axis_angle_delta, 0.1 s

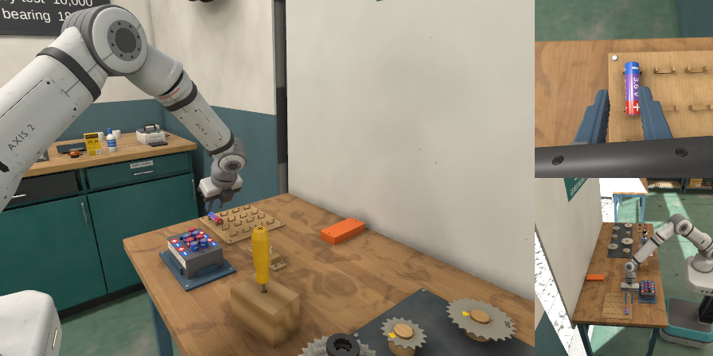R 542 455 74, -9 59 -80, 98 21 5, 28. Camera 319 -433 446, 39 87 -31, 91 -42 -3

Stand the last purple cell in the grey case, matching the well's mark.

position: 0.8 0.9 -1.9; rotation: 0.80 0.47 -0.37 6.6
